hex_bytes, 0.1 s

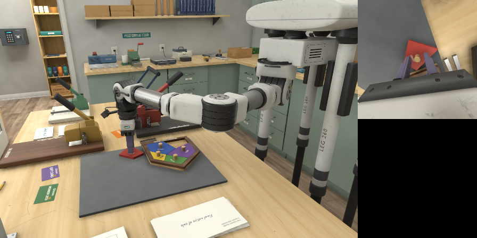R -190 440 842, 0 100 -1, -10 1 100, 34. Base. Camera 477, -1 36 93, 100 2 0

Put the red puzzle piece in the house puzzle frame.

800800807800800800B05800800800
